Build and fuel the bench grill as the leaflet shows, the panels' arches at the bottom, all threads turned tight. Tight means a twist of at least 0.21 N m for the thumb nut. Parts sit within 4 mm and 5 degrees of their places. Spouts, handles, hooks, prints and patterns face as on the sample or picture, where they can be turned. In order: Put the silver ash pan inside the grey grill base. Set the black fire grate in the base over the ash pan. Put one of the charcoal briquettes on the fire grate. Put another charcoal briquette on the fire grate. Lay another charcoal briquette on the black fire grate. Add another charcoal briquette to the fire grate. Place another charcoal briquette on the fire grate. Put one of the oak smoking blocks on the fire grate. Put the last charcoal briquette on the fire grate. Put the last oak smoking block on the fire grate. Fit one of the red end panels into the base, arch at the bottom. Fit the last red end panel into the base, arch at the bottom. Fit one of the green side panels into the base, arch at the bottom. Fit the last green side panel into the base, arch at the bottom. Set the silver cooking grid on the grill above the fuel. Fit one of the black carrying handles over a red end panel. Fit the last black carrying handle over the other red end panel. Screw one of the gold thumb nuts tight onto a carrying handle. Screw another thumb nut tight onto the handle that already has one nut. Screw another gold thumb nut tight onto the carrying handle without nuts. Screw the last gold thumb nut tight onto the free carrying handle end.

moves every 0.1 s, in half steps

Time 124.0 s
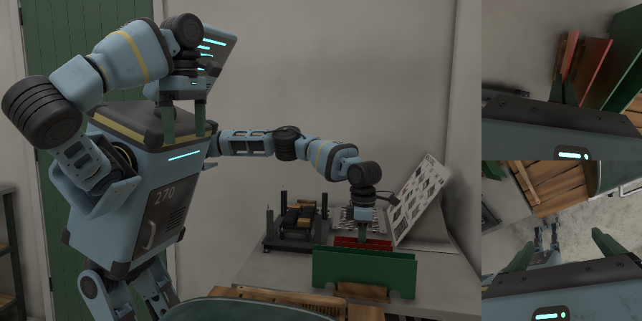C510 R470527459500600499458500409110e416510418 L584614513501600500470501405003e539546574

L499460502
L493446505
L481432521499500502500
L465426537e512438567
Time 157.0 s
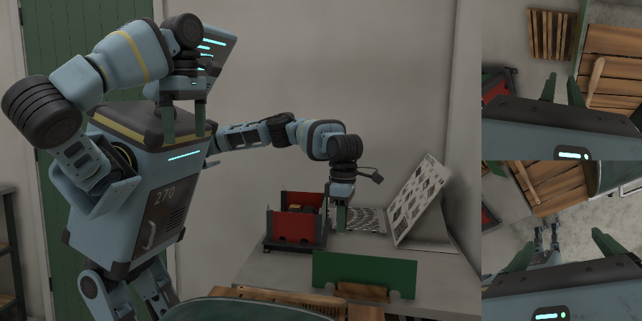C510 R470527459500600499458500409110e416510418 L564594494500600500461500408022e533535565

L496528454501480498500
L499524474500488500500
hold
L501504498
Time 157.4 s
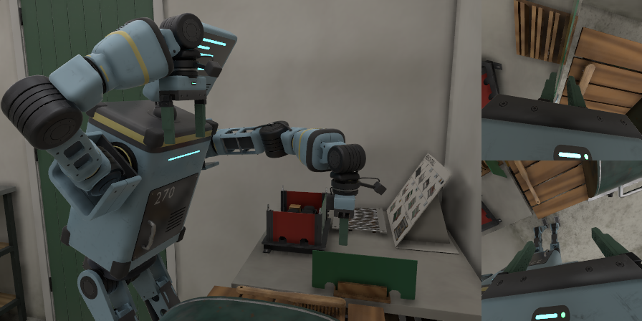C510 R470527459500600499458500409110e416510418 L563598487500600500470500404022e528540556

hold
hold
hold
hold
hold
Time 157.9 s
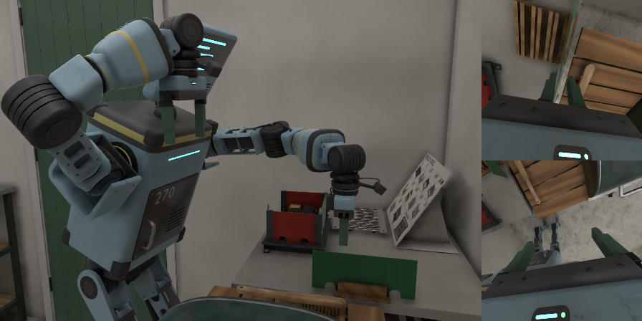C510 R470527459500600499458500409110e416510418 L564599487500600500470500405022e528540556

L501500503
hold
hold
L502500501
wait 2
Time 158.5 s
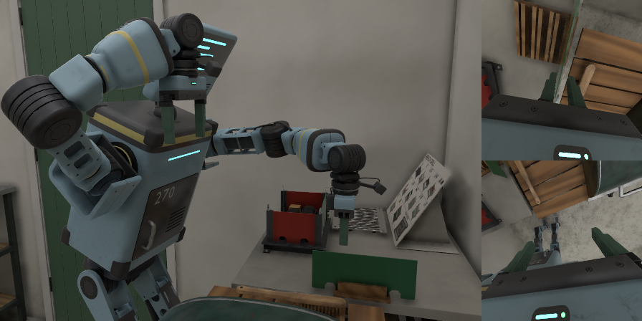C510 R470527459500600499458500409110e416510418 L564599488500600500470500405022e529540556

L500510500
L500522500
L499536502
L501546503
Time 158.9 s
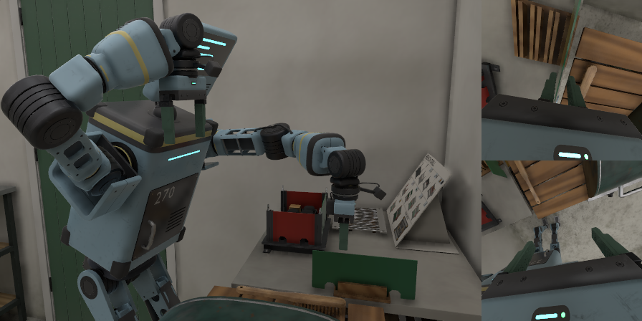C510 R470527459500600499458500409110e416510418 L564603488500600500470500405022e529542557

L502550501
L500548500
L500544500
L500542500
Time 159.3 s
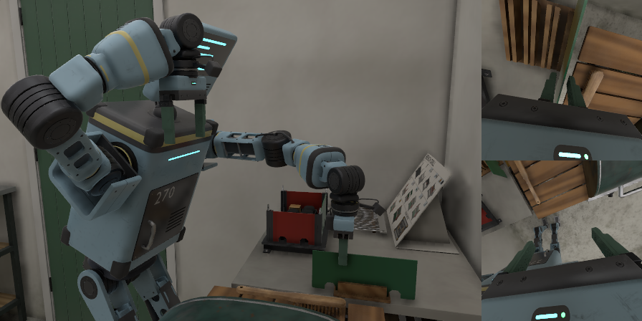C510 R470527459500600499458500409110e416510418 L564613488500600500470500405022e529548556

L500532500
L500522500
hold
hold
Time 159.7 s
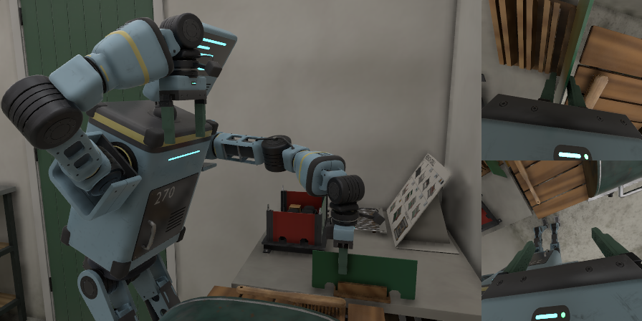C510 R470527459500600499458500409110e416510418 L564618488500600500470500405022e529551556

hold
L500500500498500499478
hold
hold
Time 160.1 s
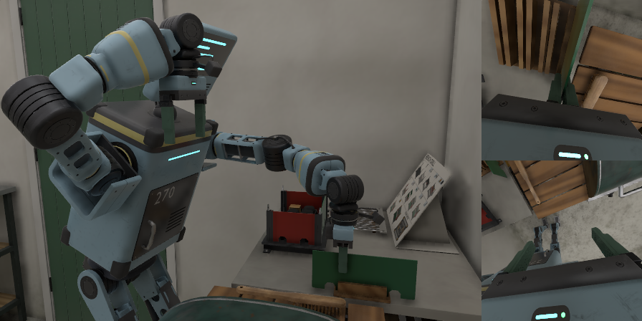C510 R470527459500600499458500409110e416510418 L564618488501600499470499405003e529551557

hold
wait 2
L500490500
L500478500
L500460500e502470504
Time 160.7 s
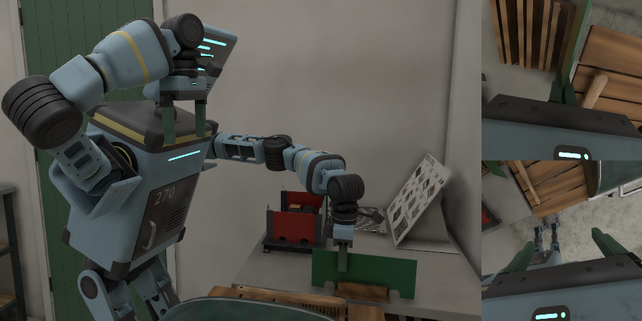C510 R470527459500600499458500409110e416510418 L564617488500600500470499405003e529550557

L500448504499502497500e507460511
L495432520499508497500e521448535
L491426543501516498500e532440560
L487426566501524498500e538434586
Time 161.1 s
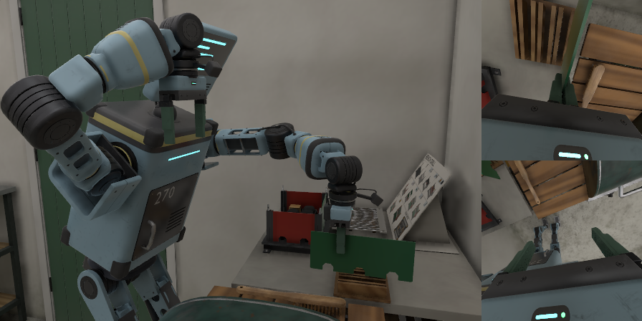C510 R470527458501600500458500409110e416510418 L563604492500600500464500407003e533540564

L481434581500530500500e537440600
L478440591500532500500e532450608
L476446594500534500500e523454608
L475452596500536500500e515462606
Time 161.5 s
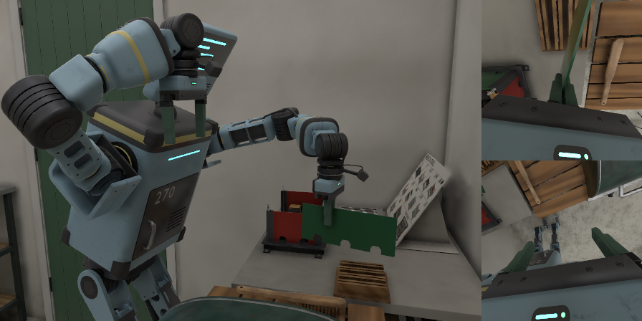C510 R470527459500600500458500409110e416510418 L559594509500600500446500416003e540529586

L475456596500538500500e507466603
L476456597500538500500
L474464601500538500500
L475462599500536500500
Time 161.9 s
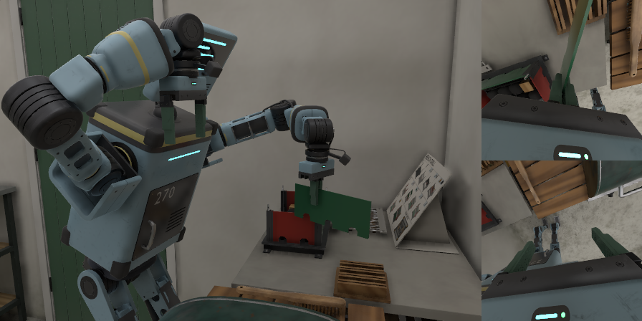C510 R470527459500600500458500409110e416510418 L553584532499600501423500436003e541524608

L475464599500536500500
L475466599500538500500e478490598
L475468599500538500500
L475470599500536500500
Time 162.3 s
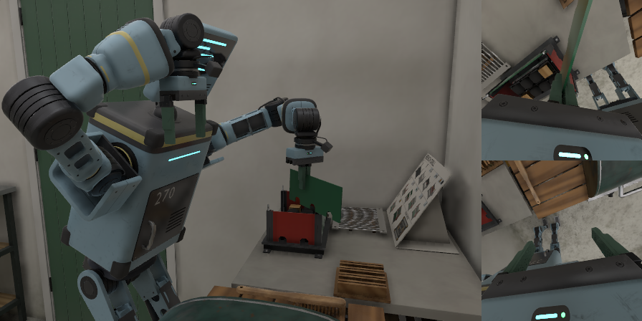C510 R470527459500600500458500409110e416510418 L548578553499600502408500460003e537523629

L475470599499536497500
L475472599498538499500
L475474599500538500500
L475478599500536500500e449524588
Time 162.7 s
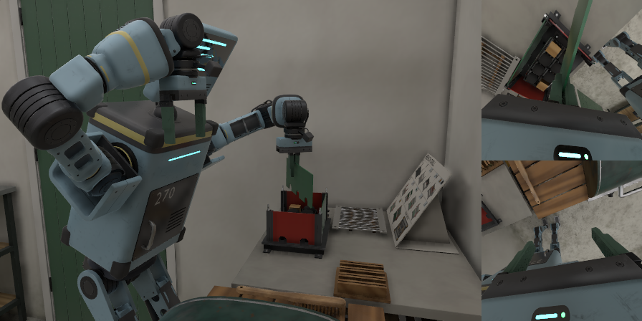C510 R470527459501600500458500409110e416510418 L544573572500600502401501483003e529527649

L476482597500536500500e445526584
L476488597500538500500
L475496596500538500500
L476508590500534500500
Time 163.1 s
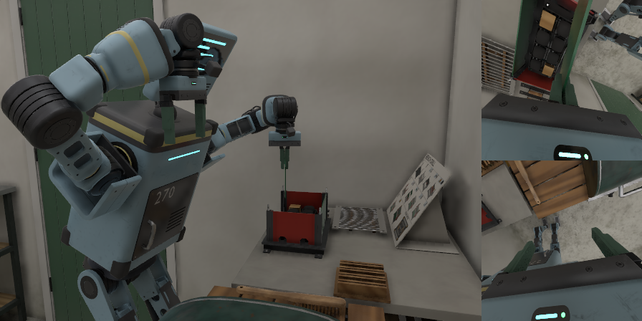C510 R470527459500600500458500409110e416510418 L538571595501600504401501514003e517535666

L479522580500528500500
L488530553498518499500
L494530527497510501500
L498520508
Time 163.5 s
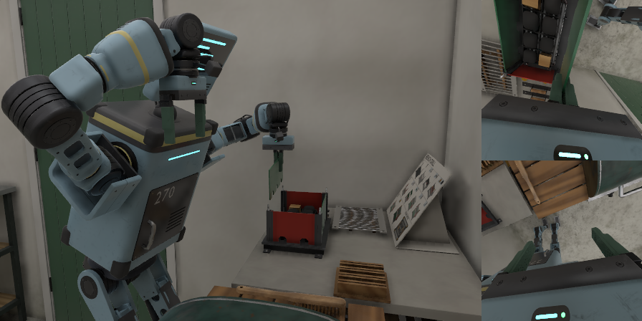C510 R470527459500600499458500409110e416510418 L535577608502600504404501529003e507544675

hold
hold
L498496499
hold
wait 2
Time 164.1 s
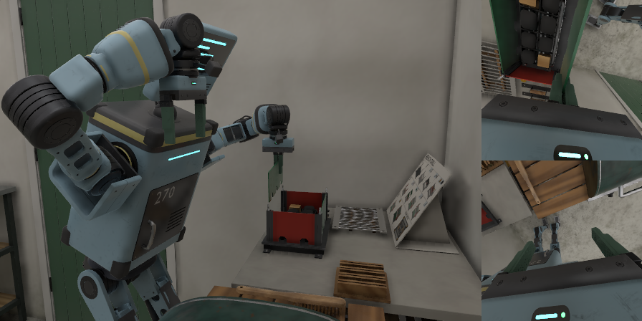C510 R470527459500600499458500409110e416510418 L535578608502600504404501529003e506544675

L499504497
L499512497497500501500
L499520497
L499526497
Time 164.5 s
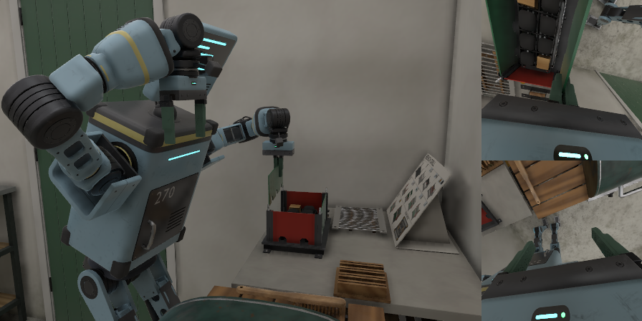C510 R470527459500600499458500409110e416510418 L535581607502600503404501529003e506545675

L498524499
L498516499
L499508497
L499504497
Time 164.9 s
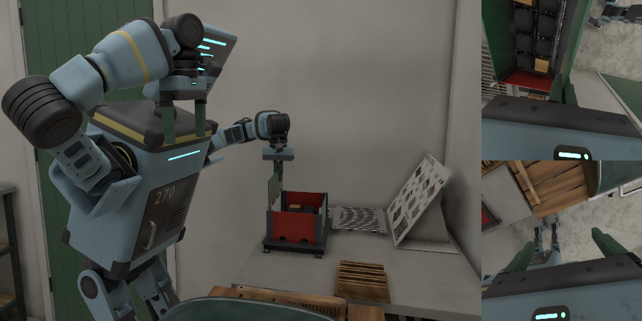C510 R470527459500600499458500409110e416510418 L535586607502600503404501529003e505546676

L499504497
L498508499
L498512499
L498510499
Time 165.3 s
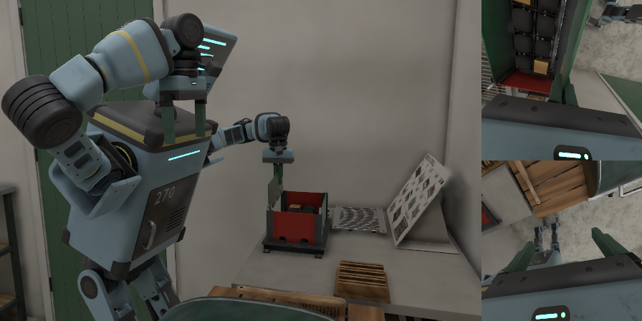C510 R470527459500600499458500409110e416510418 L535589607502600503404501529003e505547676

L500504500
hold
L500496500497500501500
hold
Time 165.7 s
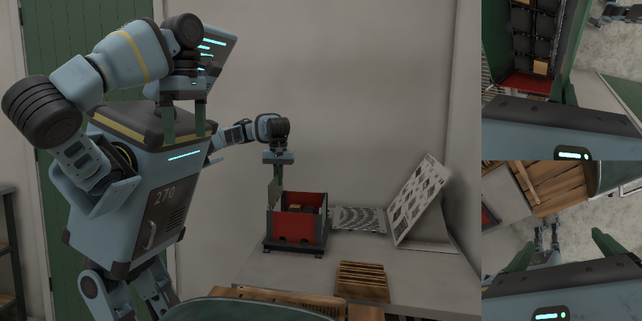C510 R470527459500600499458500409110e416510418 L535590607502600503404501529003e505547676

L498498499
L500506500496500502500
L502518501495500501500
L501536503493500500500
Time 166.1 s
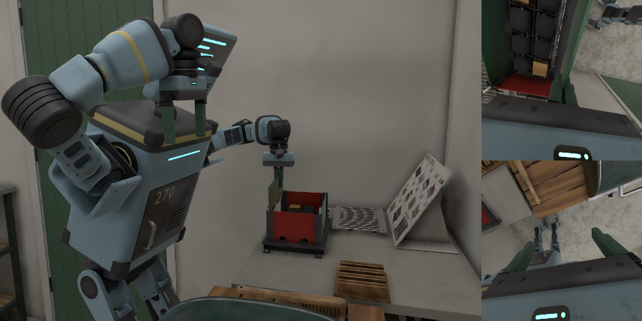C510 R470527459500600499458500409110e416510418 L535593607501600501404501529003e504548677

L499548502494500503500
L499558502
L500564500497500501500
L500558500
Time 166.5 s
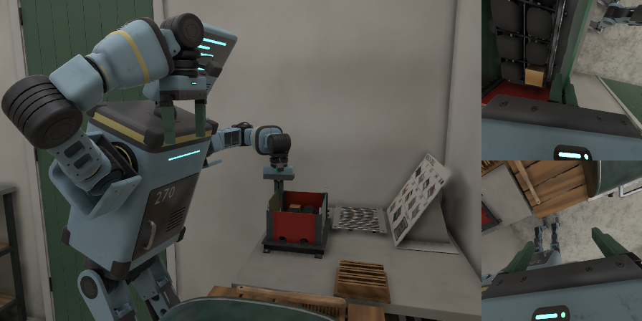C510 R470527459500600499458500409110e416510418 L535605608500600499404500529003e502550678

L500546500
L498532499
L498518499
hold
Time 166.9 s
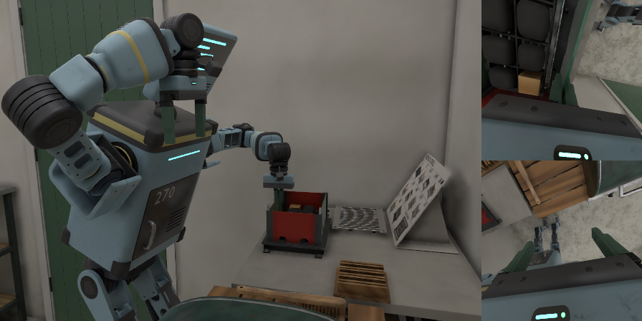C510 R470527459500600499458500409110e416510418 L535613608500600499404501529003e502551678

hold
hold
L500502500500500500528
hold
hold
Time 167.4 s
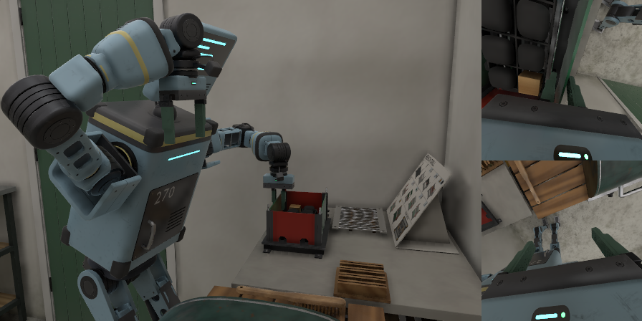C510 R470527459500600499458500409110e416510418 L535613608500600499404501529028e502551678

hold
hold
hold
hold
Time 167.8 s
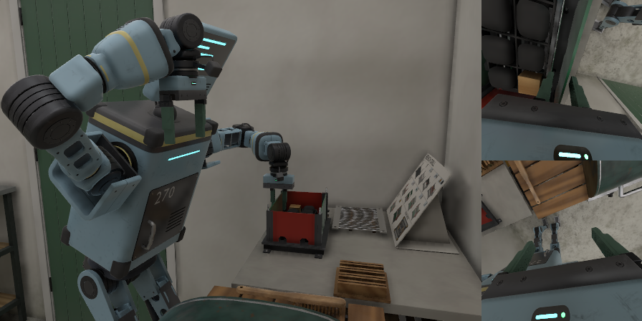C510 R470527459500600499458500409110e416510418 L535613608500600499404501529031e502551678

hold
L498500496502500501500
L493502489502500504500
L489506480504500509500
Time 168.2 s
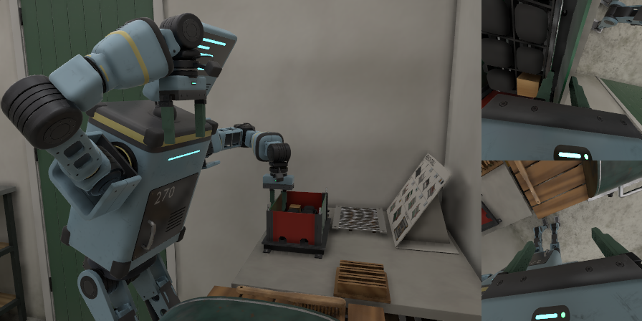C510 R470527459500600499458500409110e416510418 L534613607499600500404499529031e503550677

L484508472504500514500
L484512472504500514500e540488475
L486516476503500511500e535486476
L492518486503500506500
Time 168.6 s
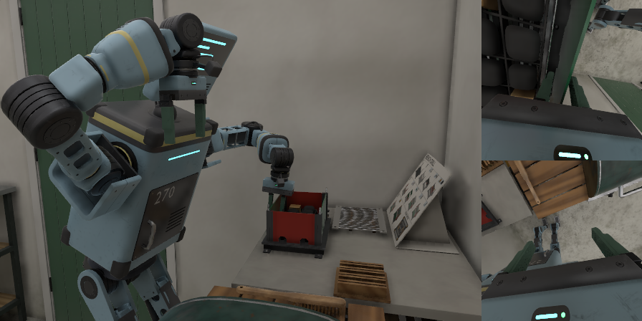C510 R470527459500600499458500409110e416509418 L531617601489599503405489529031e511548672

L496520495
L498522499
L500522500
L500518500
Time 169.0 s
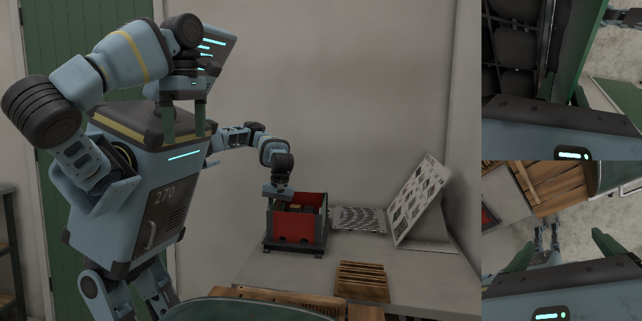C510 R470527459500600499458500409110e416510418 L531621600489599504405488529031e513548670

hold
L501502498
hold
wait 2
L503500499
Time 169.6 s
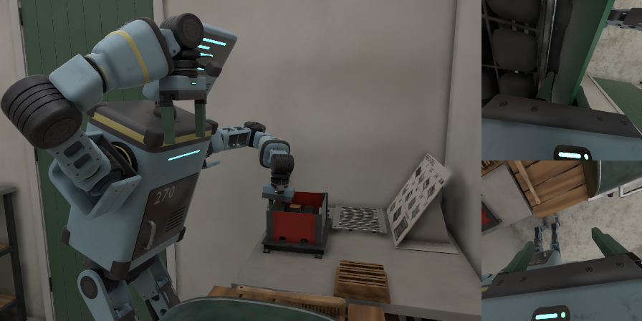C510 R470527459500600499458500409110e416510418 L531622600489599503405488529031e514549670

L504500498
L505502496
L505500496
L504500498
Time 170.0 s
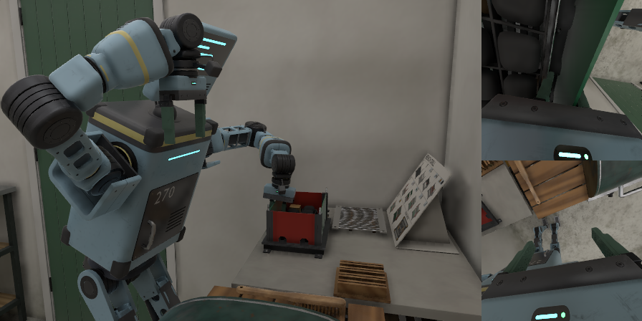C510 R470527459500600499458500409110e416510418 L532622599489599503405488529031e515548669

hold
L503500499
hold
hold
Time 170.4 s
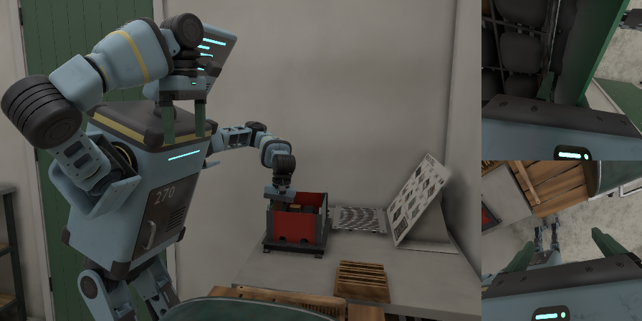C510 R470527459500600499458500409110e416510418 L532622599489599503405488529031e515548669

hold
hold
hold
L496500500
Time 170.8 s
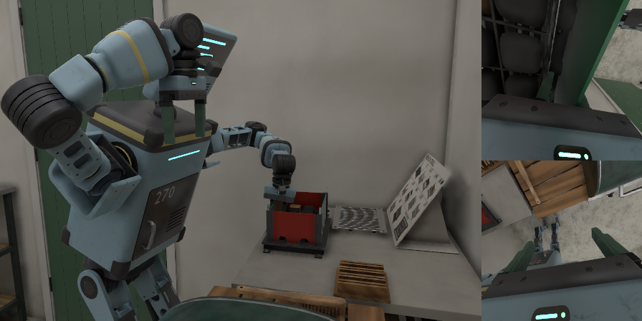C510 R470527459500600499458500409110e416510418 L532622599489599503405488529031e515548669

L492498502
L494488503
L497476501
L500462500
